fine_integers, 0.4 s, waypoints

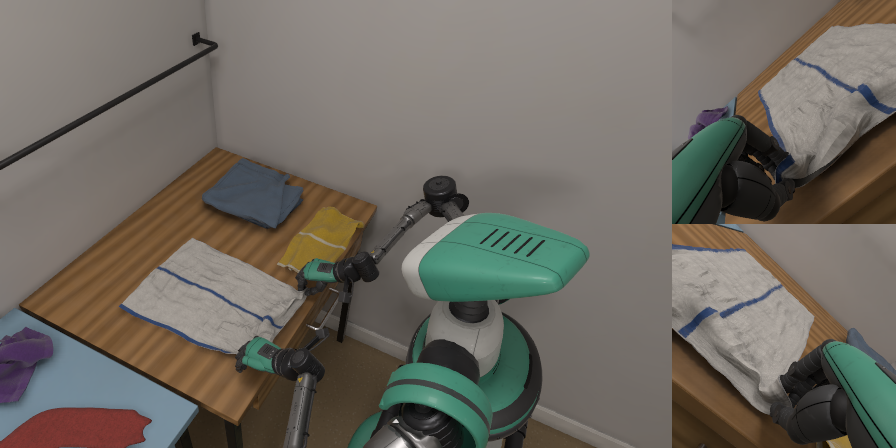R 469 -136 873, 27 1 -96, 96 11 27, 0, tips 16 42 123, 22 57 127, 2 56 125, -14 60 123, -30 62 111. L 478 124 874, 30 -4 -95, -94 14 -30, 1, tips 13 -43 122, 22 -57 126, 4 -61 125, -13 -61 123, -31 -62 111. Base. Camera 119 674 1952, 24 -70 -67, -91 -41 9
46876,-13605,87339,19540,21773,2806,0,1564,4170,12292,2211,5739,12683,238,5597,12546,-1392,5987,12307,-3032,6153,11112,47816,12405,87356,-19080,22143,-3345,120,1282,-4286,12214,2158,-5739,12617,421,-6073,12542,-1308,-6095,12293,-3050,-6169,11102,0,0,0

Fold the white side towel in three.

46183,-13537,88095,19636,21894,2690,5141,1493,1324,12455,2091,7934,12514,418,7920,12561,-1282,7973,12167,-2796,8212,10934,47171,12408,88050,-19169,22240,-3222,5104,1508,-1349,12460,2105,-7925,12514,398,-7983,12540,-1291,-7972,12118,-2724,-8168,10921,-24,-1,-1
